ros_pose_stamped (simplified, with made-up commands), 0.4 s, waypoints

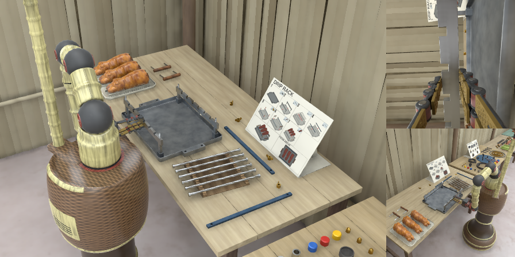R 433 216 103, 95 -32 1, 1 0 -100, 29. Base. Camera -868 -1259 1462, 61 53 -58, 66 -75 0
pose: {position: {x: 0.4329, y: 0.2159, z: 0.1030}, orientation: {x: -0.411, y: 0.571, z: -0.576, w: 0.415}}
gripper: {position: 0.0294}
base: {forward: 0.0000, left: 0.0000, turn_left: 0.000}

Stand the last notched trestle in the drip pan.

pose: {position: {x: 0.4331, y: 0.2151, z: 0.0862}, orientation: {x: -0.409, y: 0.573, z: -0.578, w: 0.413}}
gripper: {position: 0.0185}
base: {forward: -0.0001, left: -0.0001, turn_left: 0.000}
